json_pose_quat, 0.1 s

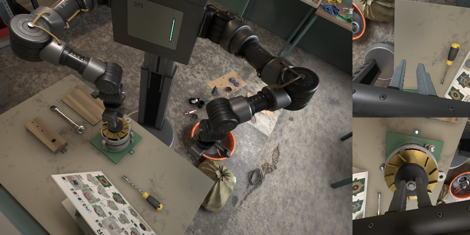R 417 -55 175, 0 -1 -100, -100 -3 0, 18. L 480 320 232, 0 -1 -100, 88 -48 1, 22. Base. Camera 860 194 973, -58 0 -81, -25 95 18
{"right": {"position": [0.417, -0.055, 0.175], "rotation": [0.001, 0.717, -0.697, 0.004], "gripper": 0.018}, "left": {"position": [0.480, 0.320, 0.232], "rotation": [0.003, 0.859, 0.512, 0.000], "gripper": 0.022}, "base": [0.000, 0.000, 0.000]}

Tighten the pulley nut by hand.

{"right": {"position": [0.417, -0.054, 0.175], "rotation": [0.000, 0.508, -0.862, 0.003], "gripper": 0.000}, "left": {"rotation": [0.004, 0.859, 0.512, 0.001]}}
